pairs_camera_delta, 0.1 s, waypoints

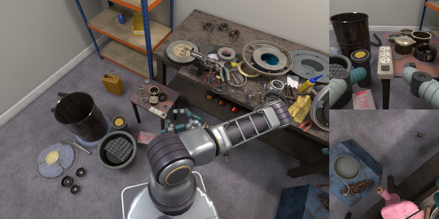R 725 257 630, 0 50 86, -22 -84 49, 202, tips 0 -119 232, 37 116 235, 0 116 235, -37 116 235. L 63 55 1278, -83 -29 47, 50 -75 43, 68, tips 0 49 232, 37 -160 211, 0 -47 234, -37 -160 211. Camera 1693, 0 -50 -86

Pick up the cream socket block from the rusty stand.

R: position x=+0 y=+0 z=+0 rotation rx=+0.1 ry=+0.0 rz=+0.0 | L: position x=-10 y=+1 z=+15 rotation rx=+0.2 ry=+0.0 rz=-0.1 grip=-9 thumb thumb_x=+0 thumb_y=-3 thumb_z=+0 index index_x=+0 index_y=-5 index_z=-4 middle middle_x=+0 middle_y=+3 middle_z=+0 ring ring_x=+0 ring_y=-5 ring_z=-4
